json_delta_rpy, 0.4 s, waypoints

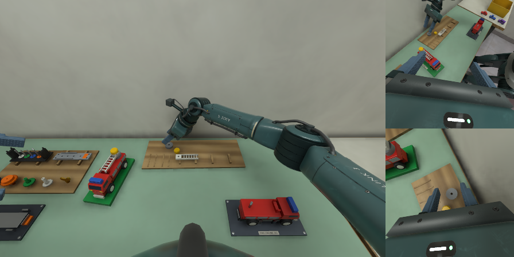R 593 103 66, 15 60 -78, 97 -23 1, 49. L 290 335 278, 38 -73 -57, -90 -42 -6, 110. Base. Head 0 40. Camera 114 0 510, 77 0 -64, 0 -100 0

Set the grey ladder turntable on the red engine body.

{"right": {"position": {"x": -0.1, "y": -1.3, "z": -15.2}}, "base": {"forward": 0.1, "left": 0.0, "turn_left": 0.0}, "head": {"pan": 0.1, "tilt": 0.0}}
